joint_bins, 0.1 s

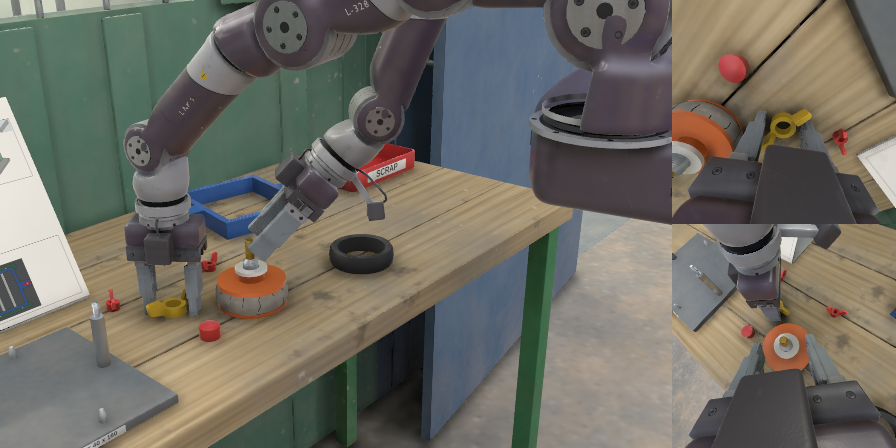R joints -35 35 65 56 0 -21 0, 498 120 897, 56 40 -73, 58 -82 0, 60. L joints 1 79 21 33 0 46 115, 590 203 813, 1 0 -100, 90 44 1, 50. Torso joints 807. Base. Camera -71 905 1312, 46 -80 -38, -87 -50 -1

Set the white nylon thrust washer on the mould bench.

128 130 127 127 128 128 128 163 128 124 130 130 128 128 128 135 128 128 128 128
